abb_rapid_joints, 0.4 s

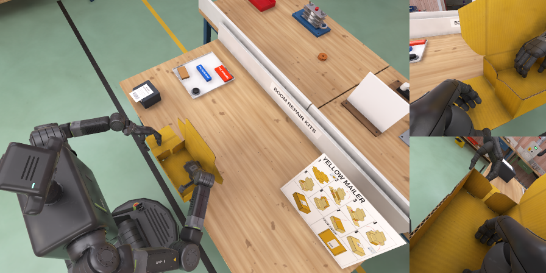R joints 39 18 -56 80 68 -64 -48, 427 3 817, 1 0 -100, 3 100 0, 57, tips 17 9 124, 21 81 124, 4 80 124, -13 82 122, -27 84 109. L joints -19 43 -3 115 60 -44 19, 337 235 844, -2 -56 -83, -100 3 0, 46, tips 15 -16 125, 21 -77 126, 4 -77 125, -12 -78 122, -27 -80 109. Torso joints 375. Base. Camera 243 -389 2060, 26 39 -89, 85 -53 1
T_ROB_R: MoveAbsJ [39.2,18.5,-55.6,80.1,67.7,-64.4,-48.2], vmax, fine, tool0;
T_ROB_R: g_MoveTo 56.8;
T_ROB_R: Set_thumb [16.5,8.6,123.9];
T_ROB_R: Set_index [20.9,81.2,124.5];
T_ROB_R: Set_middle [4.1,79.6,124.4];
T_ROB_R: Set_ring [-12.5,82.1,121.8];
T_ROB_R: Set_little [-27.4,83.6,109.3];
T_ROB_L: MoveAbsJ [-19.2,42.7,-2.7,115.2,60.5,-43.7,18.7], vmax, fine, tool0;
T_ROB_L: g_MoveTo 46.3;
T_ROB_L: Set_thumb [15.2,-16.1,124.6];
T_ROB_L: Set_index [20.9,-77.4,125.6];
T_ROB_L: Set_middle [3.9,-77.4,125.3];
T_ROB_L: Set_ring [-12.3,-78.0,121.8];
T_ROB_L: Set_little [-27.5,-80.2,109.2];
Set_torso [375.1];
Set_base [0.0,0.0,0.0];

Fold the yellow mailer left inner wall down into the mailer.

T_ROB_R: MoveAbsJ [38.0,18.4,-55.9,78.3,68.0,-63.2,-50.4], vmax, fine, tool0;
T_ROB_R: g_MoveTo 41.8;
T_ROB_R: Set_thumb [15.3,15.7,124.1];
T_ROB_R: Set_index [21.2,78.7,124.8];
T_ROB_R: Set_middle [4.2,79.4,125.0];
T_ROB_R: Set_ring [-12.6,81.9,121.8];
T_ROB_R: Set_little [-27.1,84.5,109.3];
T_ROB_L: MoveAbsJ [-18.7,50.8,-4.0,113.4,75.1,-39.8,-1.8], vmax, fine, tool0;
T_ROB_L: g_MoveTo 45.8;
T_ROB_L: Set_thumb [15.1,-16.8,124.5];
T_ROB_L: Set_middle [3.8,-77.7,125.3];
T_ROB_L: Set_ring [-12.4,-77.8,121.7];
T_ROB_L: Set_little [-27.5,-80.0,109.2];
Set_base [0.0,0.1,0.0];
